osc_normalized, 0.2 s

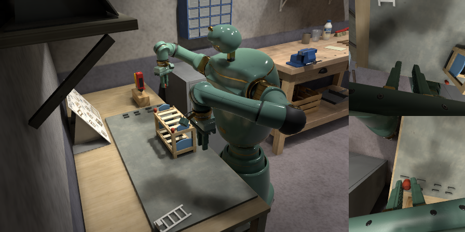R 355 -321 202, 0 0 -100, 90 43 0, 17. L 462 308 199, 0 1 -100, -1 -100 -1, 24. Base. Camera 852 991 763, -33 -81 -48, -91 41 -7

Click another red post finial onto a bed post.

[0.055, 0.281, 0.077, -0.012, -0.006, 0.220, 1.00, 0.000, 0.000, 0.000, 0.000, 0.000, 0.000, 0.57, 0.000, 0.000, 0.000]
